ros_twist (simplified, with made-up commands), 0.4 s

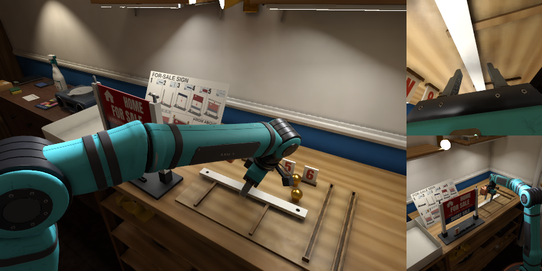R 733 -161 43, -3 34 -94, -100 -10 0, 58. Base. Camera 202 -448 600, 64 57 -52, 65 -76 -4

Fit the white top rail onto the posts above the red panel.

twist: {linear: {x: 0.001, y: -0.001, z: -0.018}, angular: {x: 0.00, y: 0.00, z: 0.00}}
gripper: {position: 0.058}
cmd_vel: {linear: {x: 0.000, y: 0.000}, angular: {z: 0.000}}
